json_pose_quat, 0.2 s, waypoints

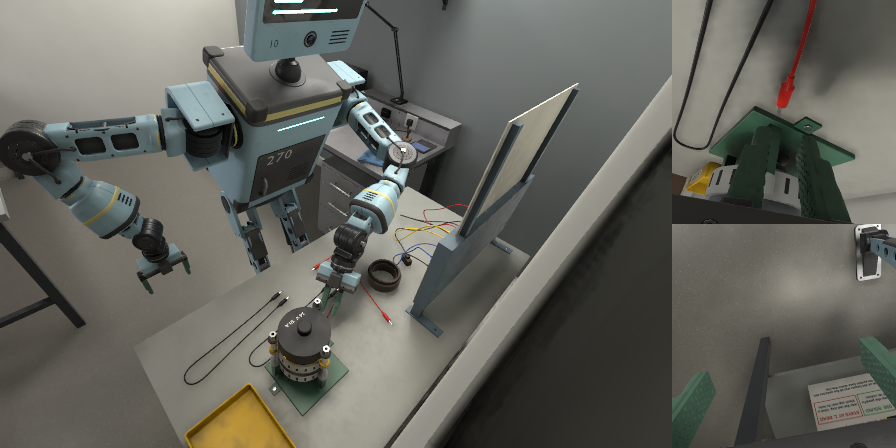R 30 -447 716, -1 2 -100, 0 100 2, 110. L 492 -176 816, 23 -52 -82, 92 40 0, 22. Base. Camera 813 -547 1563, -50 56 -66, 69 72 9
{"right": {"position": [0.030, -0.447, 0.716], "rotation": [0.004, 0.001, -1.000, -0.010], "gripper": 0.110}, "left": {"position": [0.492, -0.176, 0.816], "rotation": [0.248, 0.523, 0.799, -0.164], "gripper": 0.022}, "base": [0.000, 0.000, 0.000]}

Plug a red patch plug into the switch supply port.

{"left": {"position": [0.491, -0.184, 0.796], "rotation": [0.249, 0.527, 0.795, -0.167]}}
